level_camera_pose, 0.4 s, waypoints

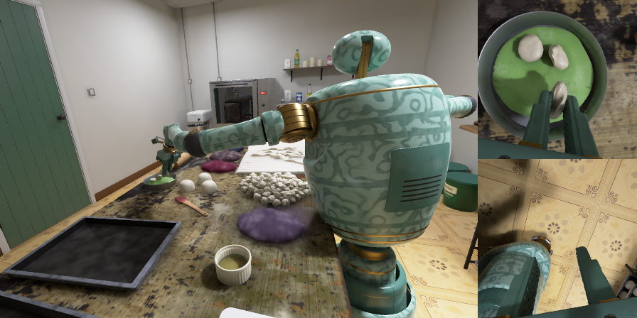R 678 309 1131, 0 100 0, 97 0 22, 40. L -373 379 1029, -34 93 17, 51 3 86, 15. Base. Camera 445, -2 31 95, 100 6 0
R670577533500600500597500522040 L407595507466593517551503586015 B500500500

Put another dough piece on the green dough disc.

L405604509466592518551502586038
